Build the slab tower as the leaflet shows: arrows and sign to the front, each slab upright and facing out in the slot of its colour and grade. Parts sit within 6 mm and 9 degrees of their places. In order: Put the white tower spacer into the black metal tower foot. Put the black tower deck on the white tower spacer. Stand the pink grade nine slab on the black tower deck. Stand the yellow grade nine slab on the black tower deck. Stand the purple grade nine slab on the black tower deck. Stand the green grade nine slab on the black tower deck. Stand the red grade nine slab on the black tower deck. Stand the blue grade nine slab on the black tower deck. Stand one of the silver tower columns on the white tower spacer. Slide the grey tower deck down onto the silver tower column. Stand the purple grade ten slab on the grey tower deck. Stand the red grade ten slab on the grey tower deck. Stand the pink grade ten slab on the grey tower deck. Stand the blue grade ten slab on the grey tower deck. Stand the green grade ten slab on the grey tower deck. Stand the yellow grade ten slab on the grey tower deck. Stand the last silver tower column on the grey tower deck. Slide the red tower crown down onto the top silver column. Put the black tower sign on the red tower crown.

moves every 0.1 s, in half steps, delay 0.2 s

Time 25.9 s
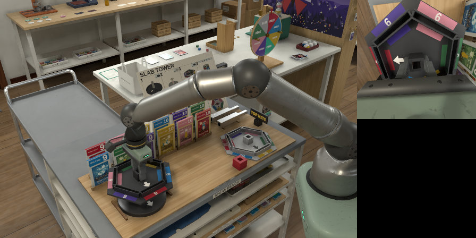C531 R462687469500600500439500580031e542590449

R500536500
R500536500
R500534500
R502534502
R500524502
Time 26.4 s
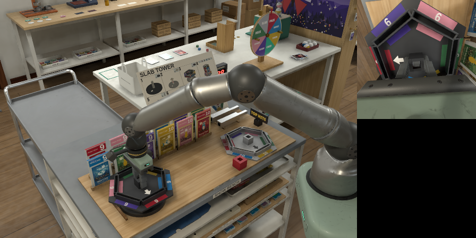C531 R462696469500600500439500579031e539594449

R500512500
R500504500
hold
hold
R500500500500500500519
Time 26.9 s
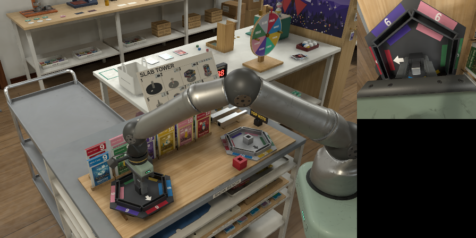C531 R462702469500600500439500579031e537596450

hold
hold
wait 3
R500490500
R500474500
R500454500
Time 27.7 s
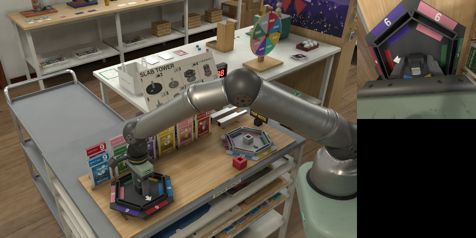C531 R462702469500600500439500579050e537596450

R500438500e517474495
R500438502e517476495
R497446507498500500500e515480503
R490448524495500505500
R483444544494500509480
